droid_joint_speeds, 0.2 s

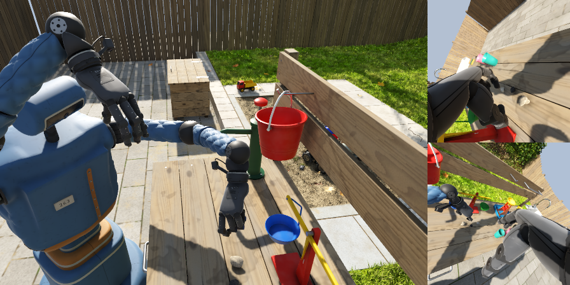R joints 156 -4 -77 44 -89 108 -131, 535 12 1267, 0 0 -100, 100 0 0, 96, tips 17 -13 122, 29 106 124, 6 107 125, -18 107 121. L joints 110 27 -75 54 103 -70 -58, 755 174 927, 29 6 -95, -21 98 0, 24, tips 17 -18 107, 26 -74 109, 6 -44 75, -13 -40 67. Torso joints 172. Camera 1017 -299 1568, -49 68 -54, 81 59 0

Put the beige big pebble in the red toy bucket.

[0.00, 0.00, 0.00, 0.01, 0.00, 0.00, 0.00, 0.00, 0.000, 0.000, 0.000, 0.000, 0.000, 0.000, 0.000, 0.000, 0.000, 0.000, 0.000, 0.000, -0.29, -0.33, 0.00, -0.63, 0.13, 0.11, -0.52, 0.75, 0.000, 0.000, 0.000, 0.000, 0.000, 0.000, 0.000, 0.000, 0.000, 0.000, 0.000, 0.000, 0.000]
